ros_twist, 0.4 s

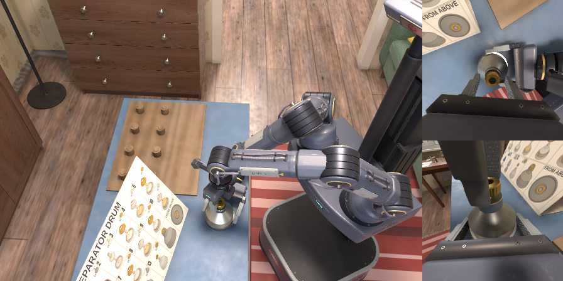R 535 -27 20, 67 61 -42, 67 -74 0, 102. L 537 -27 109, 0 0 -100, -89 -45 0, 56. Base. Camera 816 534 1213, -25 -57 -78, -91 41 0

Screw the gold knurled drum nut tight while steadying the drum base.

right_twist: {linear: {x: 0.000, y: 0.000, z: 0.000}, angular: {x: 0.00, y: 0.00, z: 0.00}}
right_gripper: {position: 0.091}
left_twist: {linear: {x: 0.000, y: 0.000, z: 0.000}, angular: {x: 0.00, y: 0.00, z: 0.00}}
left_gripper: {position: 0.022}
cmd_vel: {linear: {x: 0.000, y: 0.000}, angular: {z: 0.000}}
